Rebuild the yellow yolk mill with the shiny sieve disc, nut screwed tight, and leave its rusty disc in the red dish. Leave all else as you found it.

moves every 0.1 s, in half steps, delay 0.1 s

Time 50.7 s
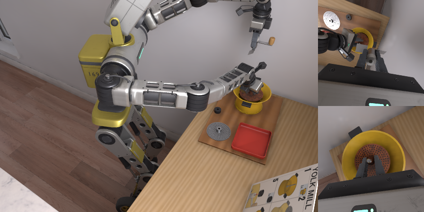C545 R598713481539584538570500429020e523655413 L594662499500600500548500588024e536622540

R500428498
R498434488
R495446472
R489470440
R484492414
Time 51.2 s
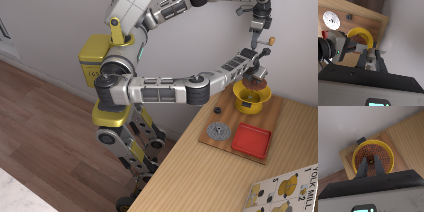C545 R597694477539584538570500429020e521644405 L594662499500600500548500588024e536621540

R482502402
R480502400
R480502400
R480502402
R482508402
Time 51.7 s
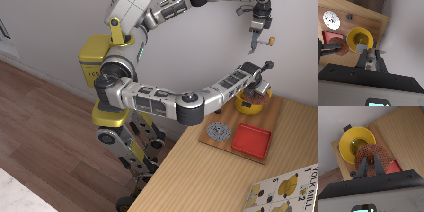C545 R592694452539584538570500429020e514644386 L594662499500600500548500588024e536621540

R482518404
R484542416
R488564430
R491582454e484532482
R495594476
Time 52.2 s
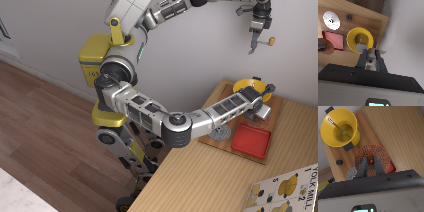C545 R588705427539584538570500429020e503651371 L594662499500600500548500588024e536621540

R498596492
R500592498
R500572500
R500552500
R500534500
